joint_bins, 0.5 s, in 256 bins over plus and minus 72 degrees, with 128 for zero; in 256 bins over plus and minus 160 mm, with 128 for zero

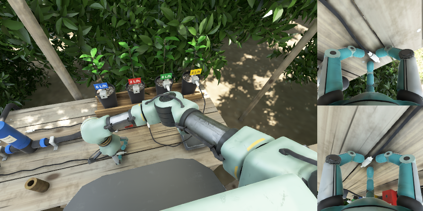R joints 65 -10 -104 73 100 -103 116, 391 104 4, -1 -18 -98, 100 9 -3, 30, tips 0 -23 133, 20 11 133, -20 12 133. L joints 28 54 -18 51 74 -93 1, 418 676 2, 0 18 -98, -99 11 2, 30, tips 0 23 133, 20 -11 132, -20 -11 133. Torso joints 472. Base. Camera 100 -14 682, 61 -15 -78, -23 -97 0

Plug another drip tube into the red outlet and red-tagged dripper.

128 128 128 128 128 128 128 39 128 132 128 125 126 128 131 126 128 128 128 128 127 128 128 128 39 128 124 128 125 129 128 132 130 128 128 128 128 128
